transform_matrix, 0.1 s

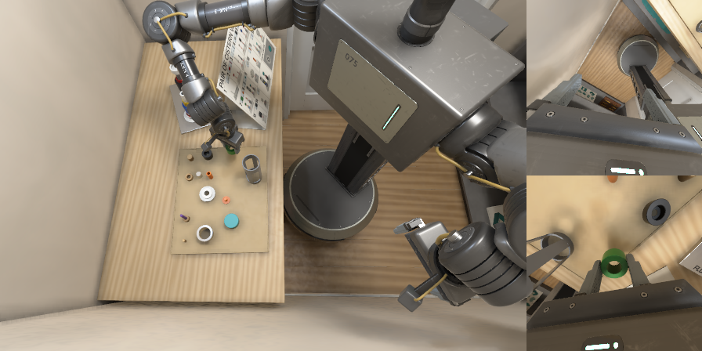R 383 -280 81, 0 1 -100, 35 -94 0, 43. L 304 317 471, -11 0 -99, -23 -97 3, 110. Base. Camera 530 178 1045, -17 -29 -94, -79 62 -5
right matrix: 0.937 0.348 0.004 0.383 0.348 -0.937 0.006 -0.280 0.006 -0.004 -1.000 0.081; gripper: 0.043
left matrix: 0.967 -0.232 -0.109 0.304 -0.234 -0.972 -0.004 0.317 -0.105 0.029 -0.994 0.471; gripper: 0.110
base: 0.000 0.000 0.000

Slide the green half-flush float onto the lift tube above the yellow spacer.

right matrix: 0.937 0.348 -0.002 0.384 0.348 -0.937 0.002 -0.296 -0.001 -0.003 -1.000 0.131; gripper: 0.032
left matrix: 0.967 -0.232 -0.107 0.304 -0.234 -0.972 -0.005 0.317 -0.103 0.029 -0.994 0.471
